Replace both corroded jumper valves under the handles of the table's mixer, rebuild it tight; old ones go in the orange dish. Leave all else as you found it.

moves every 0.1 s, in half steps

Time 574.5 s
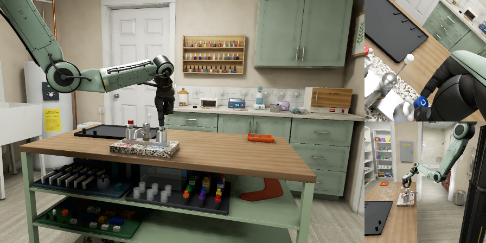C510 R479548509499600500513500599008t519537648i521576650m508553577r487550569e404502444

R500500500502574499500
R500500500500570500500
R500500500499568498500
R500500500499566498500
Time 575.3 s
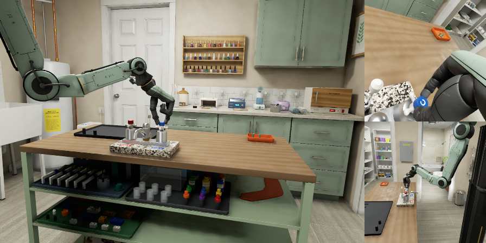C510 R479548509500600501591500542009t520537649i521576650m508554576r487551568e385509442

R500500500498562501500
R500500500498564501500
R500502500498566501500
R500500500500568500500
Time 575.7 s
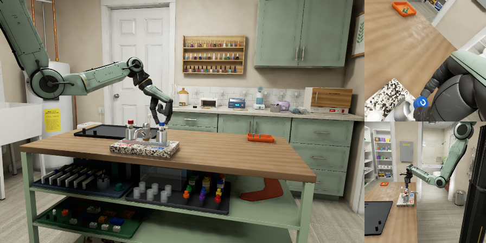C510 R479548509500600500600500494009t520537649i521576650m508554576r487551568e386508447

R500502500500572500500
R500502500498574501500
R500502500498578501500
R500502500498582501500
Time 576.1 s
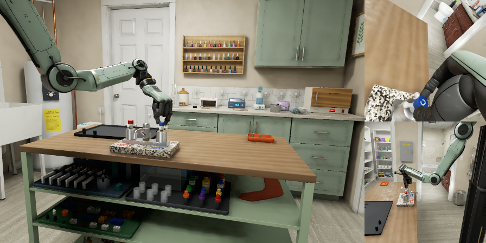C510 R479548509501600501580500440008t520537649i521576650m508554576r487551568e393503458

R500502500498582501500
R500502500499580503500
R500500500499554503500
R501500497498522501500
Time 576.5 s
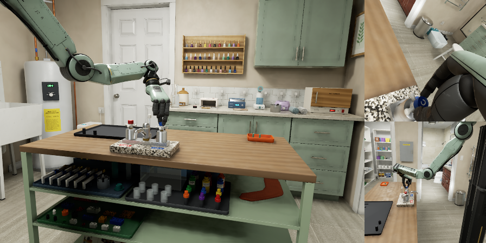C510 R479548509500600500545500411009t519537649i521576650m508554576r487551568e403493471

R499500498
hold
Rt501511497i502490497r500500499
R502500499500496500500t500505499i501496499
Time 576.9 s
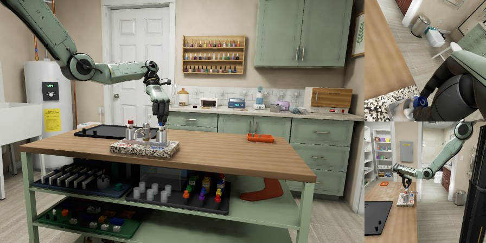C510 R479548509500600499543499410009t520537649i521575650m508554576r487551568e404492471

R500500500500492500500t499500500i499500500r500500501
R500500500502480499500t500499500i500501500r500500501
R500502500502462499500i500501500
R500502500500442500500t500499500i500501500
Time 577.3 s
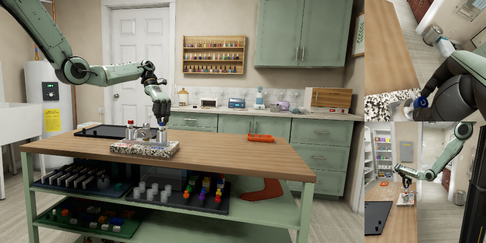C510 R479548509500600500561500421012t520535649i521577650m508554576r487551568e400496468

R500500500500426500500t500498500i500502500
R499500498500420500500t499495500i499504500
R499498498502420499500t500496500m500500501r500499501
R500498500502422499500i500502500m500499506r500498505
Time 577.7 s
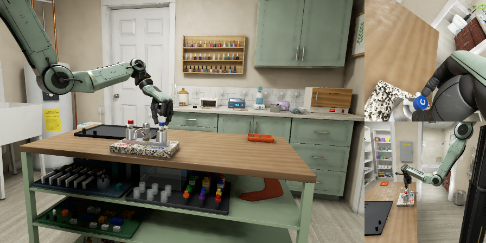C510 R478548508499600499595501469018t520531649i520581650m508554576r487551569e391504455

R501500502502426499500m500500507r500499506
R500500500502428499500m500497507r500499507
R500498500503432498500m500498505r500499506
R500498500503436498500t499501500i499500500m500499505r500499505
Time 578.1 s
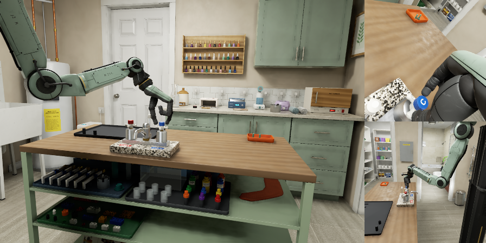C510 R478548509500600499599500515017t520530649i521581650m508551584r487549577e385508445

R500500500502436499500m500500503
R503500501502436499500m500500503
R503500501503438501500m500501502
R500500500501438502500
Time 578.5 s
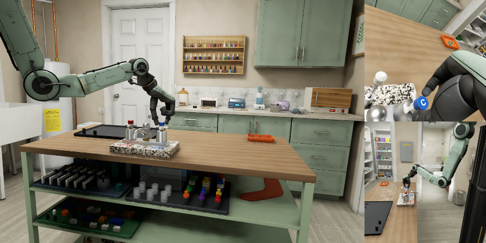C510 R479548509500600500577500564016t519531649i520582650m508551589r487549580e387509441

R500500500500438500500m500501501
R502498499502436499500
R502498499501434502500
R500500500501432502500
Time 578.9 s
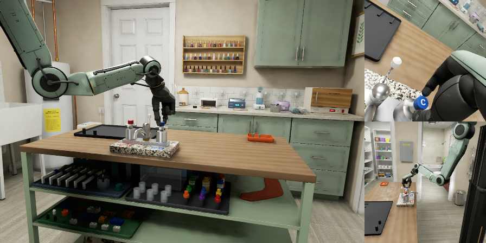C510 R479548509500600500537500593016t519531649i520582650m508552589r487549580e394506442

R500500500501430502500
R502500499500424500500
R502498499498420501500
R500498500498418501500
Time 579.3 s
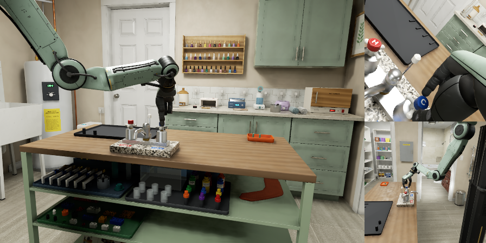C510 R479548508501600500488500599016t519531649i520582650m508552589r487549580e409500445

R501500502499418503500
R501500502499418503500
R500498500498422501500
R498498501500426500500
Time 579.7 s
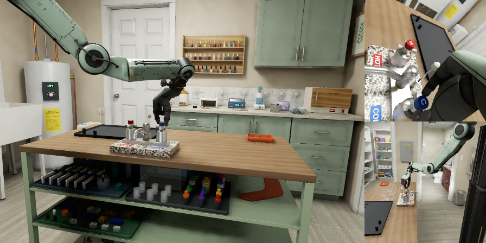C510 R479548509500600500428500569016t519531649i520582650m508552589r487549580e425487454

R498498501500450500500
R500496500498480501500
R499498498
hold
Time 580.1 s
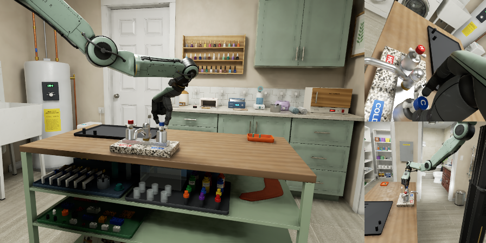C510 R479548509500600500418500557016t519531649i520582650m508552589r487549580e430480458

R500500500500500500500
hold
Rt500504500i500497500
Rt501506500i501494500
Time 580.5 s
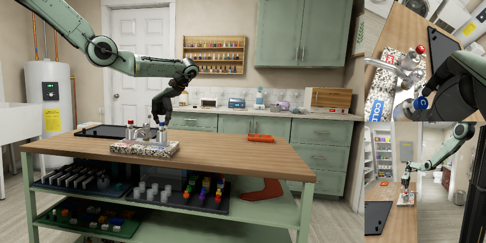C510 R479548509500600500418500557014t519533649i520580650m508552589r487549580e430480458

Rt501506500
Rt500506500i501494500
Rt500502499i500498499
Rt501507498i501493498m500500499r500500499
Rt501511496i502489496m500500496r500500496
Rt501514496i502487496
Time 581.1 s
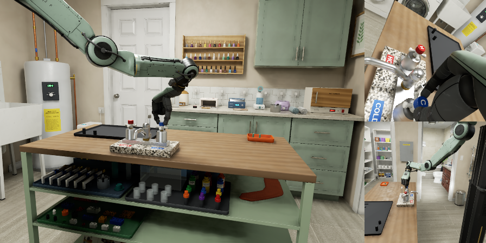C510 R479548509500600500418500557008t520537649i521576650m508552588r487549578e430480458

R499500498500506500500m500500496r500500496
R499500498500522500500m500500496r500500497
R500500500500542500500m500500496r500500497
R500498500500560500500m500500496r500500497
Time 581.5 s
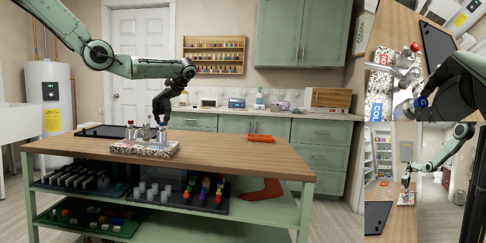C510 R479548509500600500428500570007t519537649i521576650m508552582r487549573e427485455

R500498500500572500500m500500496r500501497
R500500500500578500500
R500500500502582499500t503513497m500500497r500501497
R500500500502582499500
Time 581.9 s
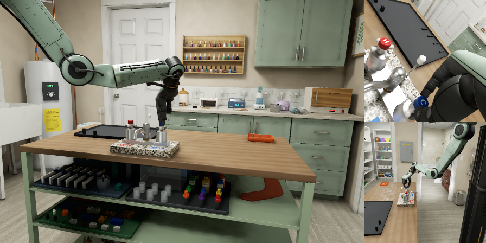C510 R479548509500600500479500598007t519537649i521576650m509552578r487550570e412498447

R500500500500578500500m500501498r500501498
R498500501500576500500
R498500501500572500500m500501499r500502499
R500500500499568498500
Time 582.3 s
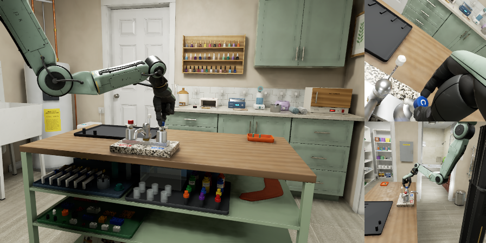C510 R479548509499600500536500593008t519537649i521576650m509553576r487551568e397506442

R500500500499566498500
R498500501500564500500
R500500500500564500500
R500500500500562500500
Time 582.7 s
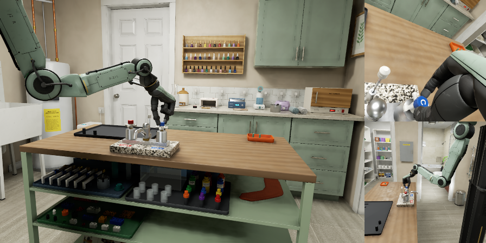C510 R479548509499600500572500570008t519537649i521576650m509554576r487552568e388508441

R500500500499562498500
R498500501499562498500
R500500500500562500500
R500500500500564500500
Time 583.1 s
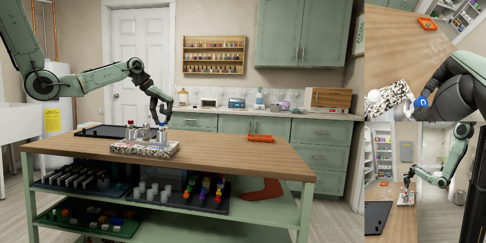C510 R479548509500600500597500523008t520537649i521576650m509554576r487552568e385509444

R500500500498564501500
R500500500498568501500
R500500500500572500500
R500500500500574500500
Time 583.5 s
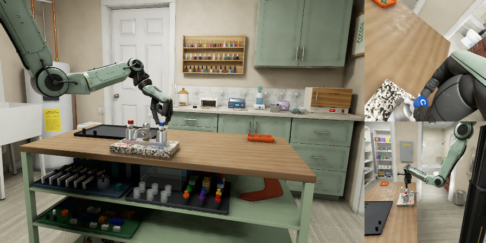C510 R479548509500600501596500472008t520537649i521576650m509554576r487552568e389506452

R500500500498578501500
R500502500498582501500
R500502500499584503500
R502500499499580503500
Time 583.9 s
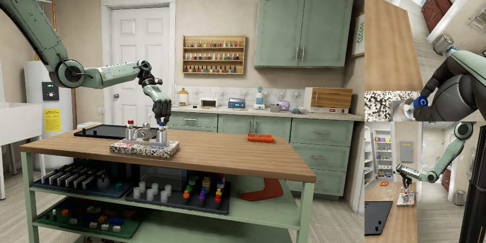C510 R478548509500600501562500422008t520537649i521576650m509554576r487552568e398497466

R502500499498550501500
R500500500498518501500
R499500498
hold
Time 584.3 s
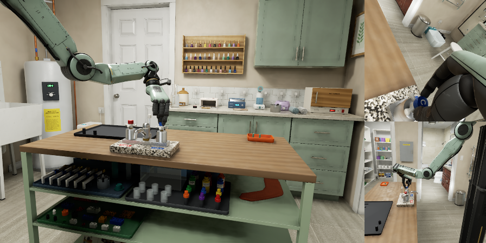C510 R478548509500600500543500410008t520537649i521575650m509554576r487552568e404492471

Rt502511497i501491498
R502500499500496500500t500504499i500497499
R502500499500492500500t499500500i500501500
R499500498502478499500t500499500
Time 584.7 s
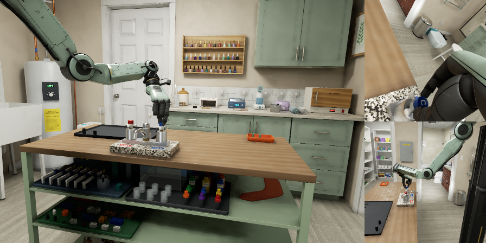C510 R479548509500600499545500411010t520536649i521576650m509554576r487552568e403493471

R499502498502462499500i500501500
R500502500500442500500t500499500i500501500
R500500500500426500500t500498500i500502500
R499500498502418499500t500496500i500503500
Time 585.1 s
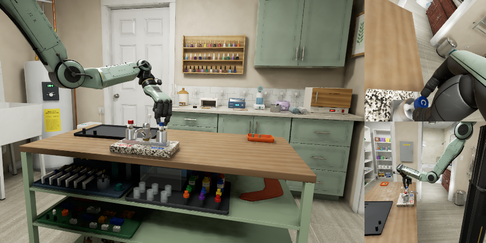C510 R479548509499600500572500431012t520535649i521578650m509554576r487552568e395501462

R499498498501418497500m500500501r500499501
R500498500501422497500m500499507r500498505
R499500503502426499500i499501500m500498509r500497508
R500500500502428499500m499499509r500497508
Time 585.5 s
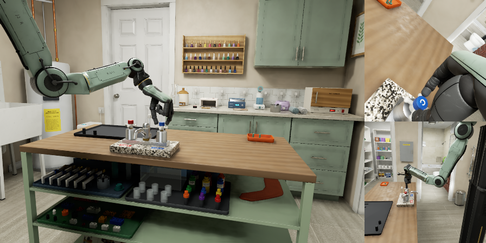C510 R479548509500600499600500491016t520531649i521581650m509552582r487550572e387507449

R500500500502432499500m499500503r500499506
R500500500502436499500m500500503r500500504
R500498500502438499500m500500503
R500498500503438501500
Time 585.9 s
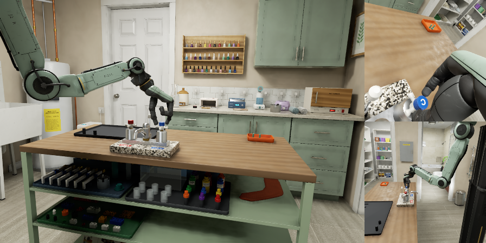C510 R479548509500600499592500539016t520531649i520581650m508552587r487549579e385509443

R500500500503438501500m500501502r500500501
R503500501503438501500t499500499
R502500499500436500500m500501501
R500500500500434500500
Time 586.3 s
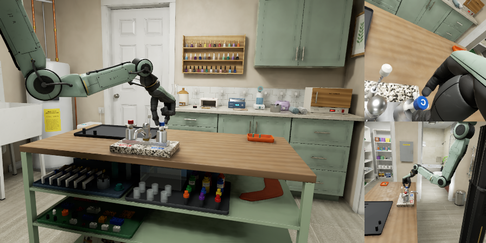C510 R479548509501600499563500578017t519531649i520581650m508552589r487549580e390508441

R500500500501434502500
R502500499501432502500
R500500500501430502500
R500500500500424500500
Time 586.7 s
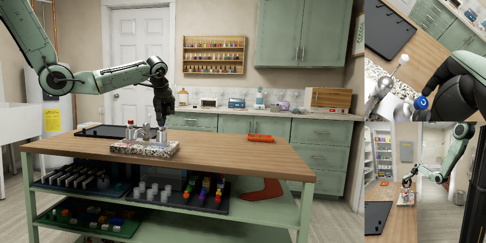C510 R478548509500600500516500599017t519531648i520581650m508553589r487549580e401504443

R502498499500420500500
R501498502499418503500
R501500502498418501500
R500500500498420501500
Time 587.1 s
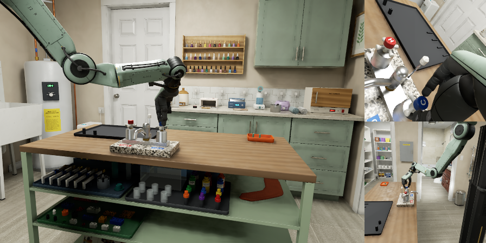C510 R479548509501600500463500593017t519531648i520581650m508553589r487549580e417494449

R500498500498422501500
R498498501498426501500
R498498501498452501500
R500498500498482501500
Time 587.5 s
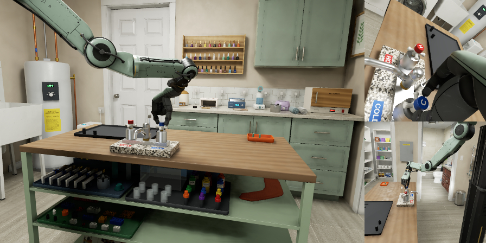C510 R479548509500600500418500558017t519531648i520581650m508553589r487549580e430480458

R499498498
hold
hold
Rt500504500i500496500
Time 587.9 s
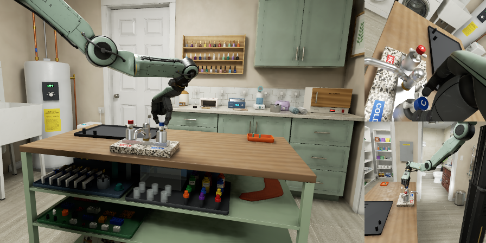C510 R478548508500600500418500557017t519531648i520581650m508553589r487549580e430480458

hold
Ri500496500
Rt500503500i500496500
Rt500503500i500496500
Rt500503500i500501500
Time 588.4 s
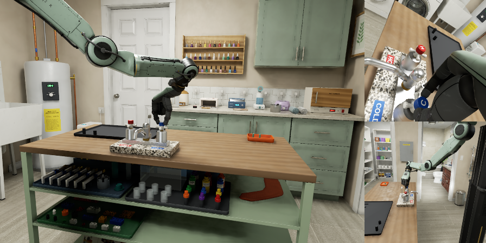C510 R478548509500600500418500557010t519535648i521577650m508553589r487549580e430480458

Rt501504499i501494498r500500499
Rt501512497i502486496m500500496r500500497
Rt502519494i503478493r500500496
Rt502519494m500500496
R500500500502504499500t502520493m500500496r500500497
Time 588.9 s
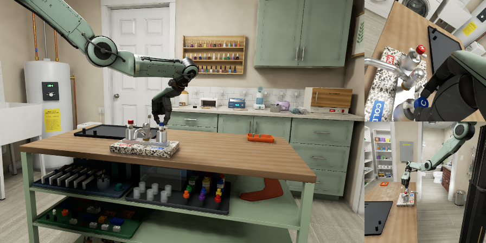C510 R478548509500600500418500557008t520537648i521575650m508553585r487549576e430480458

R502500499502512499500i503480493m500500496r500500497
R500500500500516500500t502520494m500500496r500500497
R501500502500516500500m500500496r500501497
R501500502500514500500m500500496r500501497
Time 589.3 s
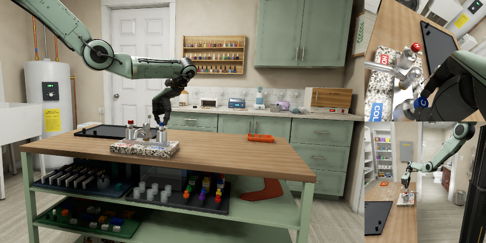C510 R478548509500600500424500565008t519537648i521575650m508553580r487549572e428483456

R500500500500516500500
R502500499500536500500m500501497r500501497
R502500499500562500500
R500500500500576500500
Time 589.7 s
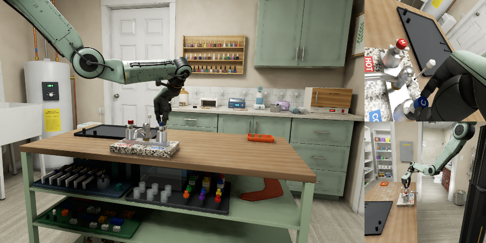C510 R479548509500600500451500587008t519537648i521575650m508554576r487551569e421490451

R500500500500578500500m500500499r499501498
R500500500500578500500
R502500499502578499500
R500500500501576497500
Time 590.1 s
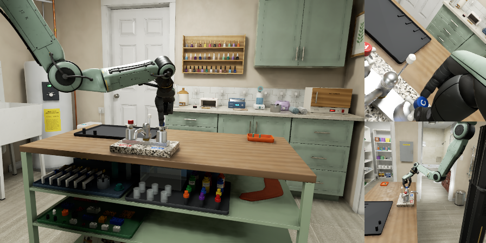C510 R479548509499600500509500600008t519537648i521575650m508554576r486551567e405501444

R500500500499574498500
R500500500500572500500
R500500500500568500500
R499500498500564500500
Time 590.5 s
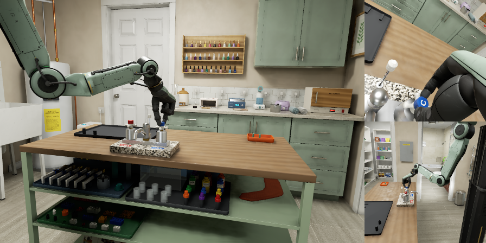C510 R479548509499600500553500585008t519537648i521575650m508554576r486551567e392507441

R499500498500562500500
R499500498499560498500
R499500498499558498500
R499500498500554500500
